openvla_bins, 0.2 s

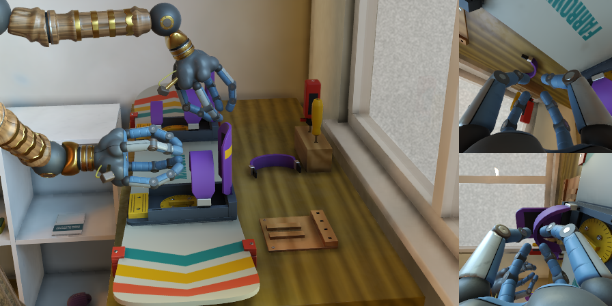R -124 7 1477, 100 -3 9, -7 39 92, 32, tips 0 -26 179, 28 -2 180, 0 26 179, -26 0 179. L -31 -113 1731, 46 77 45, -89 39 25, 40, tips 0 30 179, 30 0 179, 0 -30 178, -29 0 179. Base. Camera 743, -1 -92 -38

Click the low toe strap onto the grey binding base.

119 129 128 128 128 128 42 128 128 128 127 129 127 128 128 128 128 128 128 128 128 128 128 128 128 53 128 128 128 128 128 128 128 128 128 128 128 128 128 128 128
